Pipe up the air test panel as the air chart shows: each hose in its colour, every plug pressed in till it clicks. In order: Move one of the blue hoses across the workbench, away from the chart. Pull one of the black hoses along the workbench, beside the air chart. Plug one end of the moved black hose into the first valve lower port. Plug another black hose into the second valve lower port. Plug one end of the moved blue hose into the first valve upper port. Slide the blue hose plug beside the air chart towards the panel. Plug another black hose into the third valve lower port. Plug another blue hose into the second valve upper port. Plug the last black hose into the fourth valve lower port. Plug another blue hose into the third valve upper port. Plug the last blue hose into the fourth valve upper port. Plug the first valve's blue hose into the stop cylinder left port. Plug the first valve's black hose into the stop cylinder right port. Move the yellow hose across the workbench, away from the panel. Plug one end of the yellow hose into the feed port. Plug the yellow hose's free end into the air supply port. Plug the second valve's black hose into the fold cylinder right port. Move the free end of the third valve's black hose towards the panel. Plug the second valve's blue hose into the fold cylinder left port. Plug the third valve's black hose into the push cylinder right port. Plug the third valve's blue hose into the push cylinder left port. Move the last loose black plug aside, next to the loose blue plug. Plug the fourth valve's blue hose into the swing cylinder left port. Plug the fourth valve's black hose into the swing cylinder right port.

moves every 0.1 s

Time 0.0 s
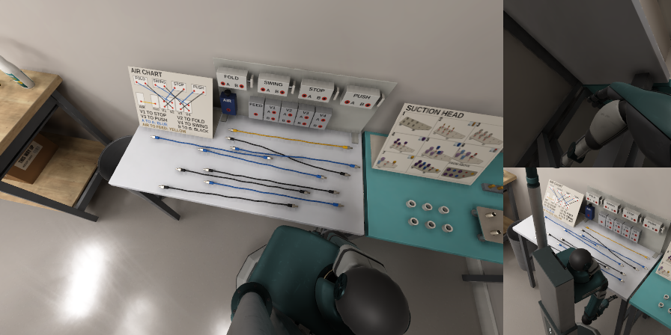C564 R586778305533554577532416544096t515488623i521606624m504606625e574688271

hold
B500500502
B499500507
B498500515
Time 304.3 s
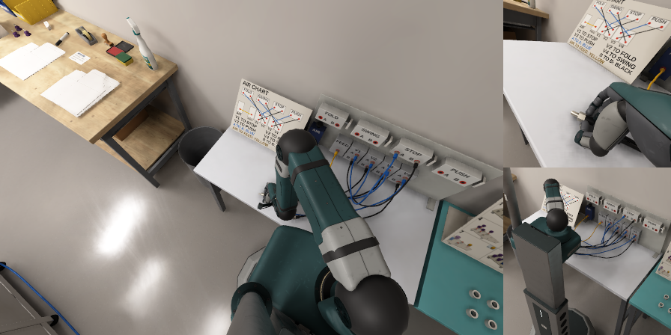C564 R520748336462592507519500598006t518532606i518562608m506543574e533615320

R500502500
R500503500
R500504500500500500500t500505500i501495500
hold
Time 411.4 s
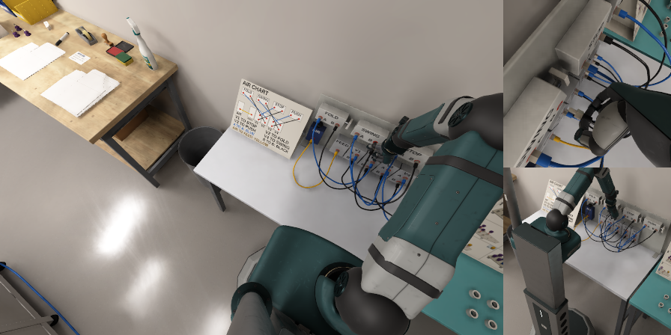C564 R627691363466575556563563454002t520534606i518558608m507545562e595564299

hold
R501500500
R502500500
hold
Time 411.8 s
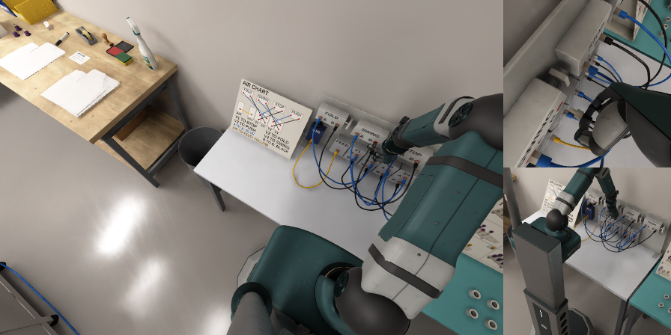C564 R627691363466575556563563454002t520534606i518558608m507545562e595564299

hold
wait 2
R501500502
R501499503500499500500
R501499504499499500500
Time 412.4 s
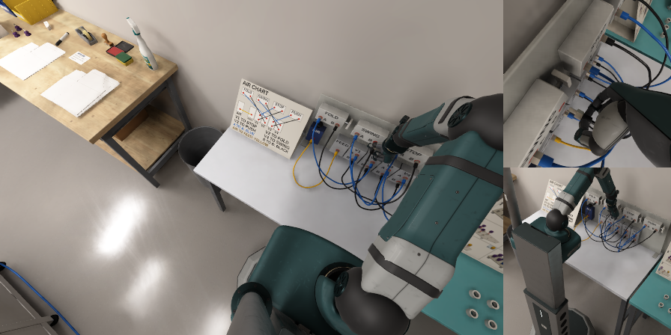C564 R627691364466576556563563454002t520534606i518558608m507545562e596565299

R502500503499499500500
R502500503499499500500
R502500504
R502500504500499500500
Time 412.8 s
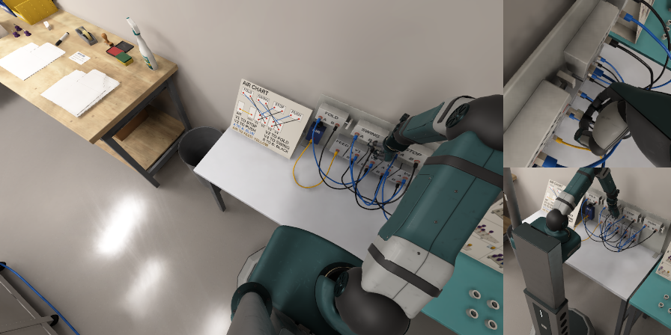C564 R628691365465576555564562454002t520534606i518558608m507545562e596566300

R503500504
R503500505
R503500505
R503500504
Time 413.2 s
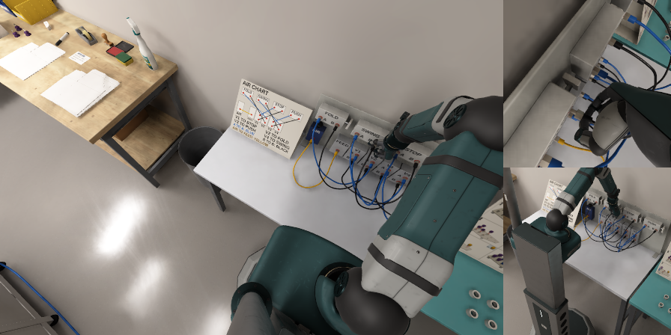C564 R629691367465576554564562455002t519534606i518558608m507545562e596567300

R503499504
R504500505t501508495i502492496
R503500505t501510495i502491495
Rt501511494i502489494
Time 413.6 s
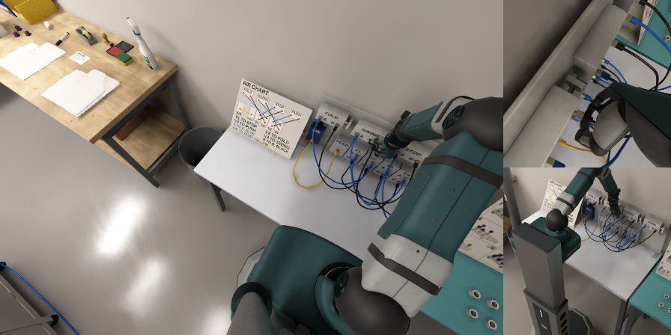C564 R630691368465576554564562455002t519535606i519558608m507545562e597568301

R502499503t502513494i502488494
Rt502514493i502487493
Rt502514492i502486492
hold
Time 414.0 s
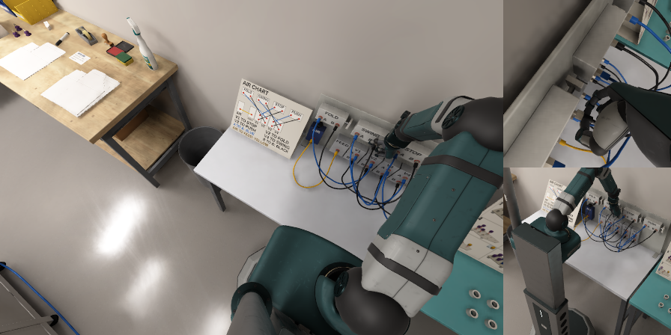C564 R630691368465576554564562454001t518535606i522558608m507545562e597568301

Rt502514492
R502499504
R503498506
R504498507
R504497509
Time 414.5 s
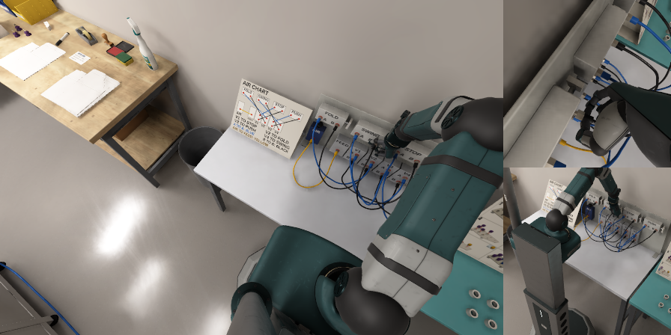C564 R631691369465576554564562454001t518536606i522558608m507545562e597568302

R505497510
R505498510
R506498510t505513493i500485491
R506498511
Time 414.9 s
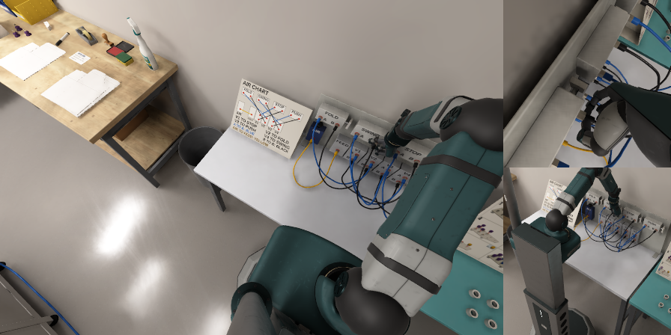C564 R631691371465576554564562454001t517536605i521558608m507545562e597569302

R506499510t503513493i501486491
hold
hold
R504499506
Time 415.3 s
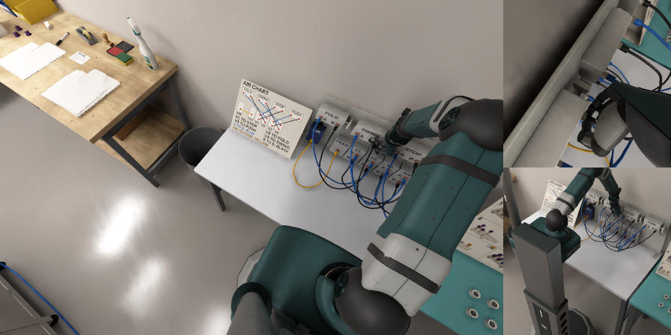C564 R632691372465576554564562454001t515536605i518558608m507545562e598570303

R503499504
R501500502
R501500500
R500500499t502510495i502489494
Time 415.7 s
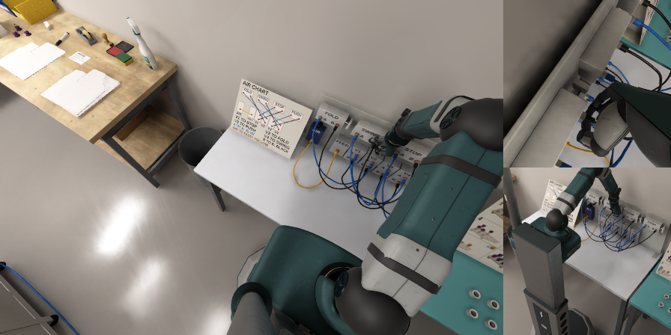C564 R631691371465576555564562455001t516535605i518558608m507545562e597569302

Rt501504498i501496498
Rt499499500i500501500
Rt499497500i499503500
Rt499495500i499504500
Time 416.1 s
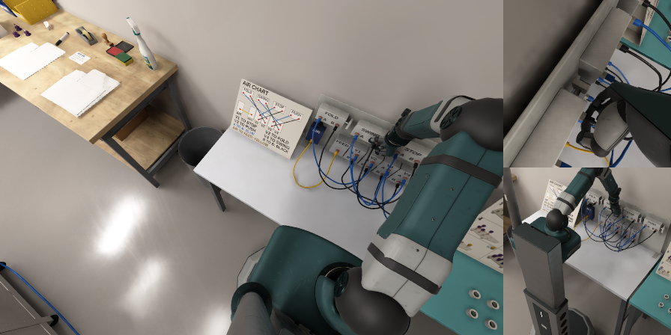C564 R631691370465576555564562455004t516534606i518560608m507545562e597569302

Rt500493501i499508499m500499505
Rt501494501i499506500m500499506
Rt502498501m500500506
R500500499m500500506
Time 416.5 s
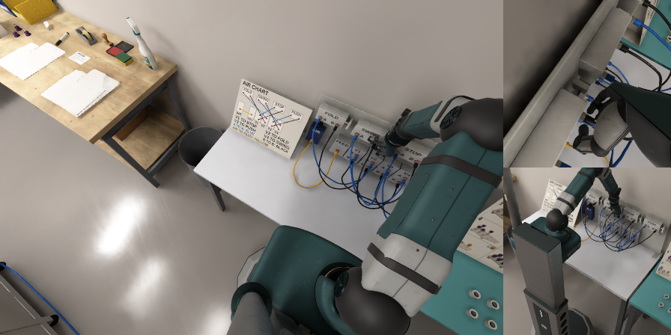C564 R631691370465576555564562455014t517527607i517567608m507544569e597569302

R499498497m499500506
R497495493
R494489487m500500502
R492483481500501500500i500499500
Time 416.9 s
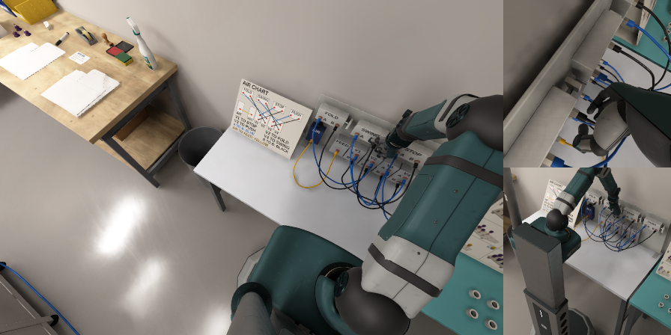C564 R630689367465576555564562455013t517527607i517567608m506544574e596566300

R493476477
R494472474499502500500t500497500i500502500
R497473470499503501500
R501477468500504500500
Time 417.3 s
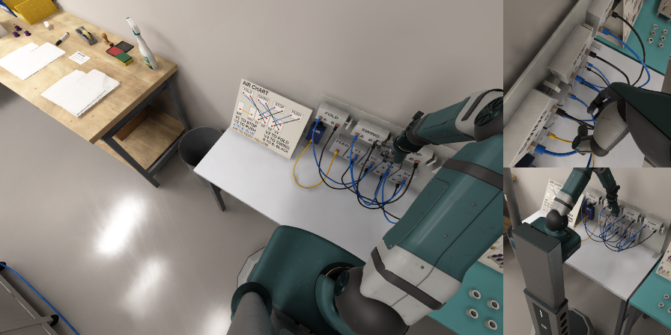C564 R628678357466576556562562453016t517526607i517568608m506544574e593554291

R503484474500504500500
R503490482
R502496491
hold
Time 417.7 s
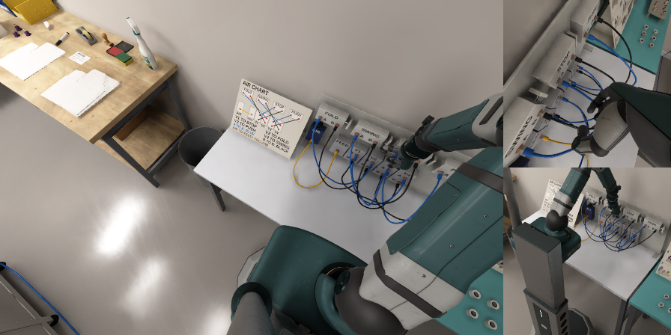C564 R629673348469576557561562451017t517525607i517569608m506544574e591548285

hold
hold
R501497492500502500500
R502494482500503500500
R504490467500506500500
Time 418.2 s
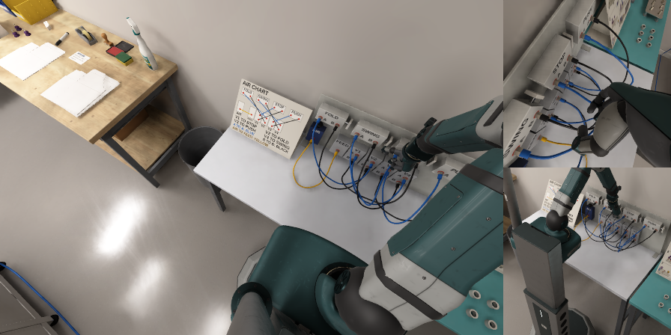C564 R629672345470576558560562449017t517525607i517569608m506544574e591546283

R505488453500508500500
R506488444500510500500
R507492440499511501500
R507496439499512501500
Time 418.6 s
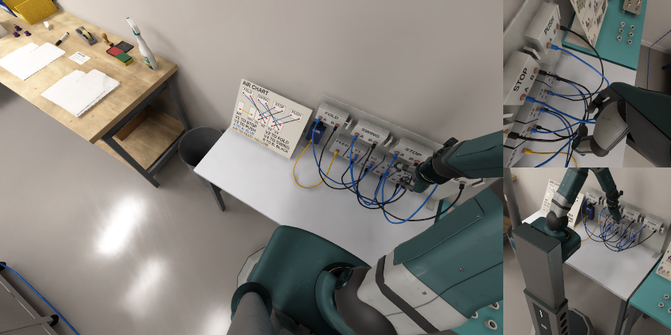C564 R632668324478576561552562442017t517525607i517569608m506544574e589538271

R507499439500513500500
R508501439500514500500
R508502439500515500500
R507506442500515501500
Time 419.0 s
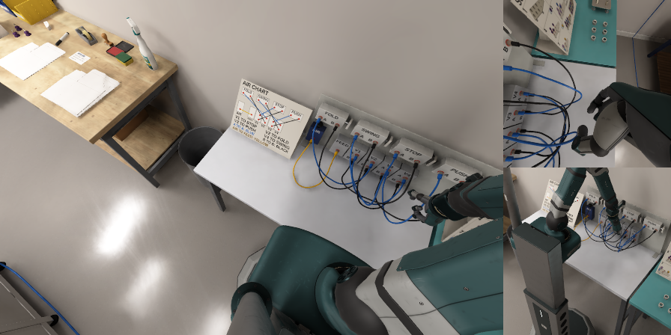C564 R634668302489576564541562433017t517525607i517569608m506544574e588534259

R507510445499515501500
R507514449500515501500
R507516454500513500500
R505513465500510500500
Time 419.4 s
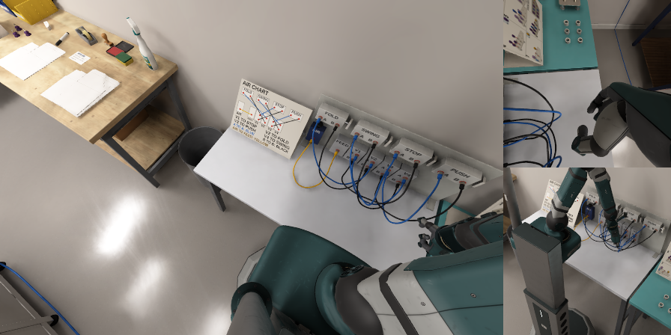C564 R637672281503576565526562426017t517525607i517569608m506544574e593534253

R503508476500507500500
R502504487
hold
hold
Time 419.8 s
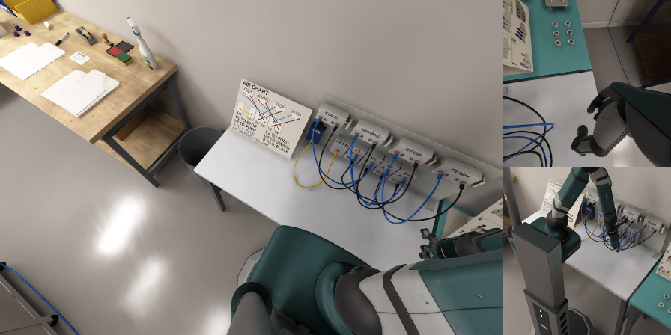C564 R638675273508576564520562424017t517525607i517569608m506544574e595535251

hold
hold
hold
hold
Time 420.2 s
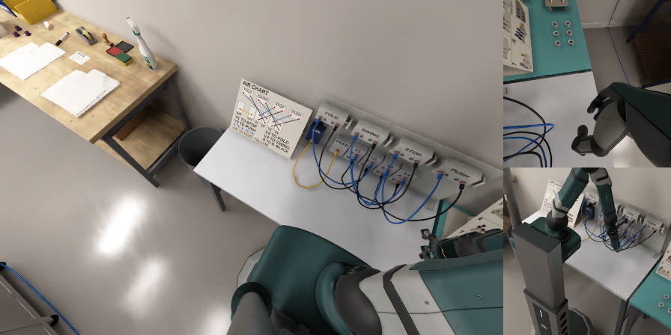C564 R638675272508576564520562424017t517525607i517569608m506544574e595535251

hold
hold
hold
hold
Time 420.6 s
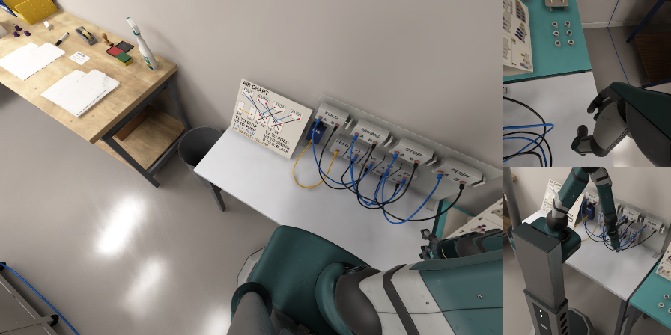C564 R638675272508576564520562424017t517525607i517569608m506544574e595535251

done
